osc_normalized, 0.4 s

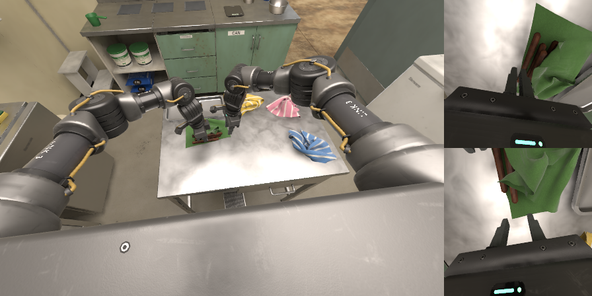R 589 -99 894, -1 9 -100, 99 16 1, 39. L 541 23 899, 0 -18 -98, 99 11 -2, 7. Base. Head -7 60. Camera 117 -7 1535, 49 -6 -87, -12 -99 0

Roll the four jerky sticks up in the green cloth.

[0.006, 0.035, -0.175, -0.115, -0.003, 0.011, 0.30, -0.032, -0.015, -0.172, 0.007, 0.003, 0.008, 1.00, 0.000, 0.000, 0.000, 0.000, 0.000]
